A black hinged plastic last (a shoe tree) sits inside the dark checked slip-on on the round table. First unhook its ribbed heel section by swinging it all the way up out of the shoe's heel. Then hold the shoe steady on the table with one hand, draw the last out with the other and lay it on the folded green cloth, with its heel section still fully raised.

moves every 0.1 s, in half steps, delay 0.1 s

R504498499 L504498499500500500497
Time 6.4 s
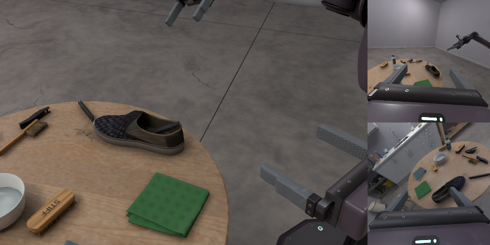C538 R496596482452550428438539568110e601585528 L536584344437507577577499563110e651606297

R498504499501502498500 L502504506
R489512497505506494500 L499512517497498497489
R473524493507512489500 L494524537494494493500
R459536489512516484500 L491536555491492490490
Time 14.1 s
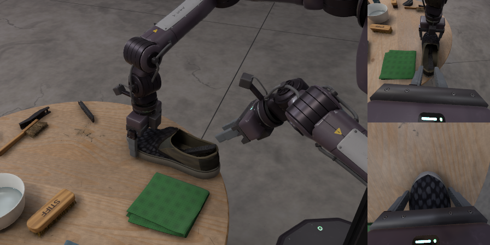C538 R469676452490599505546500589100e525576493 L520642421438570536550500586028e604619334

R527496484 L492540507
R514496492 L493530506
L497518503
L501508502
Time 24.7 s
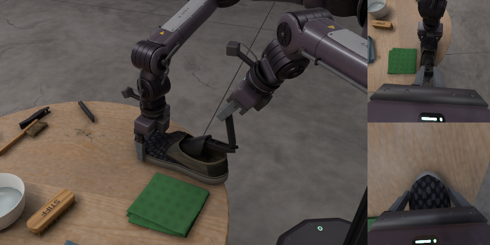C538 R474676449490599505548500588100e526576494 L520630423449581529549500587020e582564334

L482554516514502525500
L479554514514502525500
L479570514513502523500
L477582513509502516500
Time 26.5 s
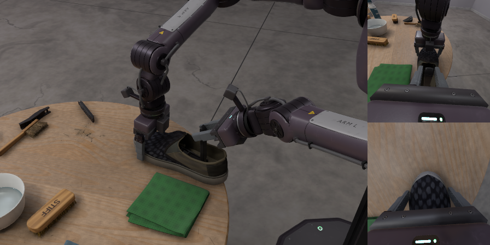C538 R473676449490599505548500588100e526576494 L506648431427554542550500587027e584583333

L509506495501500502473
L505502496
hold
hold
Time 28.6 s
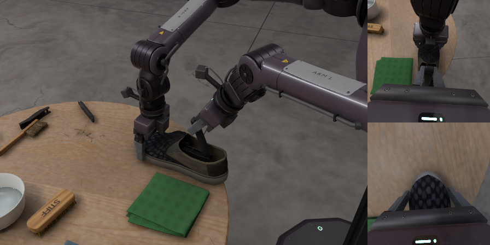C538 R473676449490599505548500588100e526576494 L504644431449581528549500587020e578575347

L550452473491500484500
L554448470
L552444470
L541436477
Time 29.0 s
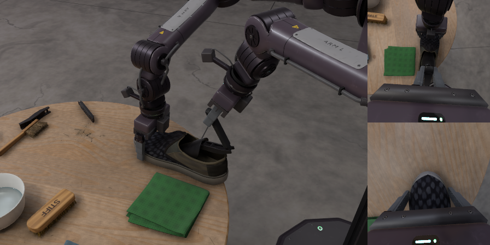C538 R473676449490599505548500588100e526576494 L515634426460589522549500587020e578568345

R504496499 L527432486503500503500e508458477
L517446495504500505500e508456483
L510464499e505468494
L506482498
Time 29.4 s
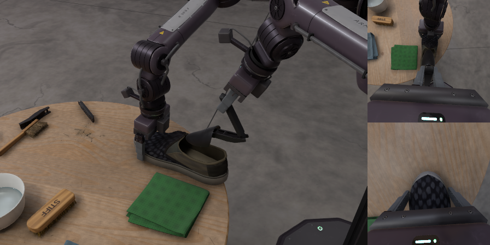C538 R473676449490599505548500588100e526576494 L521621422458588524549500587020e580560339

hold
hold
L493498492501500504500
L485498484504500507500
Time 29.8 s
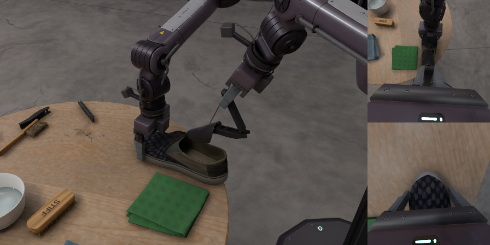C538 R473676449490599505548500588100e526576494 L521619422458588524549500587020e580558338

L468500470508502512500
L452502456509502516500
L442508444512500519500
L440518438513500521500
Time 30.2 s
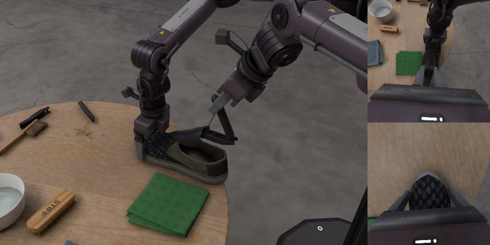C538 R473676449490599505548500588100e526576494 L513619416451582528550500587020e583561331

L450534438510500520500
L462550440509500516500
L471564446508500512500
L479570450505500511500
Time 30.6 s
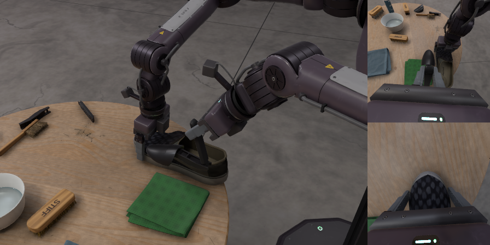C538 R473676449490599505548500588100e526576495 L501627402440572535550500587020e589570319

L486568458505500509500
L493564469504500507500
L499556482504500505500
L504546493501500504500
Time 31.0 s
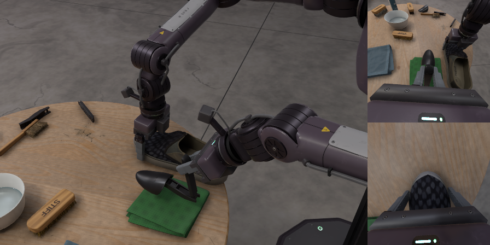C538 R473676449490599505548500588100e526576495 L497643393436567537550500587020e595580314

L504532499
L504518501
L504508501
hold
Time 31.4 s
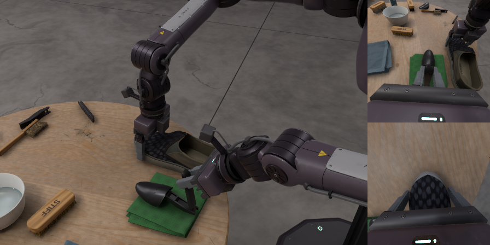C538 R473676449490599505548500588100e526576495 L497651392435566538550500587020e595585314

hold
R497496505 L504500499500500500526
R486496510499498498500
R469496522499494498500
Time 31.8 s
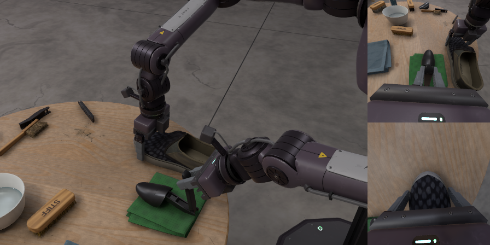C538 R473676449490599505548500588100e526576495 L497651392434565538550500587020e596585314

R453494531499492498500
R440492538498492499500 L502496499
R433492543498490499500 L504494499
R430494546500488500500 L509488495
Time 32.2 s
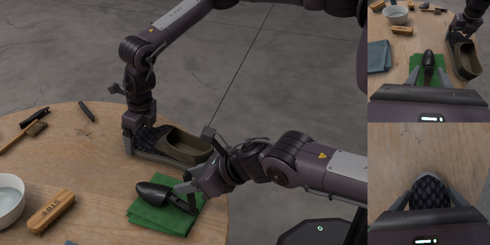C538 R462676456490599505543500590100e525577492 L497651392434565538550500587046e596585314

R432494545500490500500 L516478491
R439494541500492500500 L529462485
R449494534500492500500 L537448479
R468494524500494500500 L537436479
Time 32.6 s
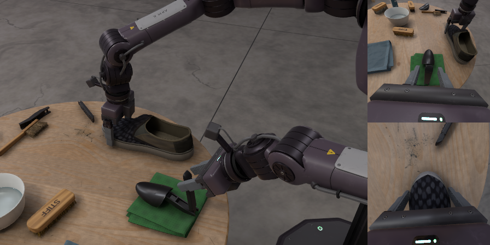C538 R446677466490599504535500594100e520579482 L500647390434566538550500587046e598583311

R483494513500498500511 L534434482
R495494506 L526446488
R507494502499500498500 L517468493
R511496501 L508484498
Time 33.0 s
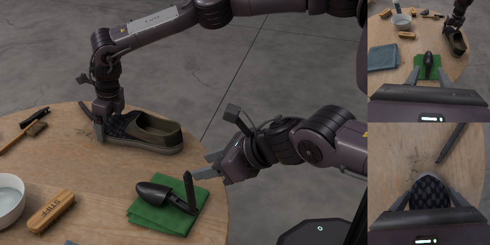C538 R440676470489599504532500595100e518581472 L507634386434565538550500587046e603576304

L504494499
hold
R508496500
R508488500
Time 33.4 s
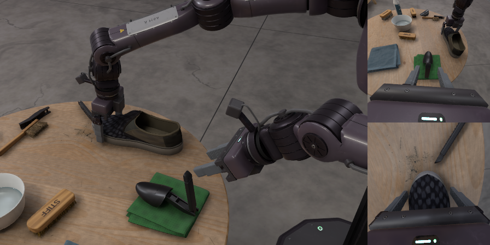C538 R440676470490599503532500595110e518581470 L508632386434565538550500587046e604575304

R508476500
R508458500
R508442498
R508426500
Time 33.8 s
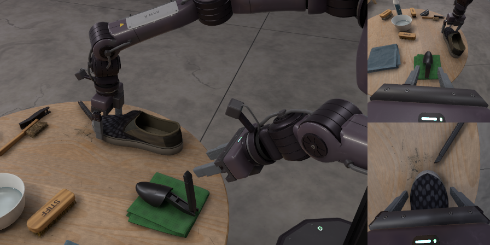C538 R440672470490599503532500595110e518578474 L508632386434565538550500587046e604575304

R506418500
R506420500
R506432498e499466498
R506452498e500472492
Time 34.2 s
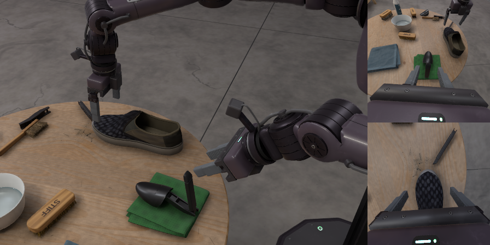C538 R441655470490599503532500595110e519570480 L508632386434565538550500587046e604575304

R504470499
R504484501
hold
hold
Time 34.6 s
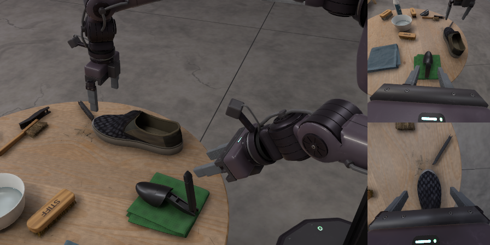C538 R441648470490599503532500595110e519565481 L508632386434565538550500587046e604575304

hold
hold
R506498498
R508500498
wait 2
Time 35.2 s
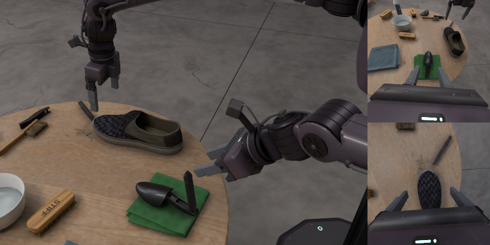C538 R441648469490599503532500595110e519565481 L508632386434565538550500587046e604575304

hold
hold
hold
hold
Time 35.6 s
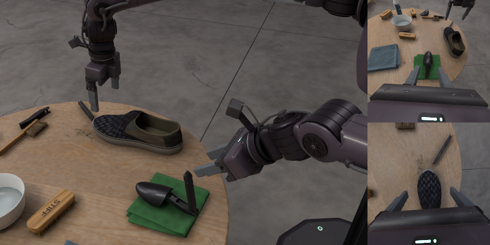C538 R441648469490599503532500595110e519565481 L508632386434565538550500587046e604575304

hold
hold
hold
hold
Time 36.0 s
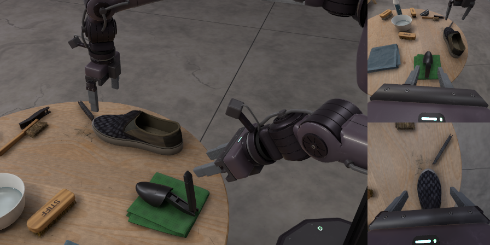C538 R441648469490599503532500595110e519565481 L508632386434565538550500587046e604575304

done
